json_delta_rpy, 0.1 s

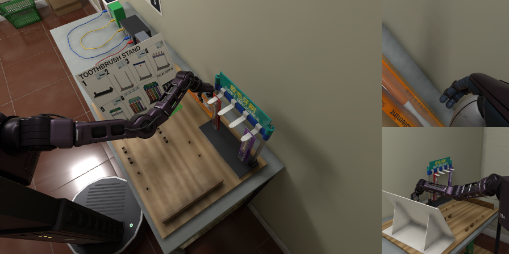R 384 -697 69, -18 -11 -98, 50 -87 0, 40, tips 13 13 104, 20 66 105, 5 66 105, -8 34 55, -18 33 50. Base. Camera -268 -607 893, 52 0 -86, -7 -100 -4

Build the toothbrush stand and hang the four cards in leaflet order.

{"arm": {"position": {"x": -0.8, "y": 0.6, "z": -7.8}, "grip": 0.45, "thumb": {"thumb_x": 0.4, "thumb_y": 4.5, "thumb_z": 0.1}, "index": {"index_x": 0.0, "index_y": -2.6, "index_z": 0.0}, "middle": {"middle_x": 0.0, "middle_y": -2.1, "middle_z": 0.0}}}
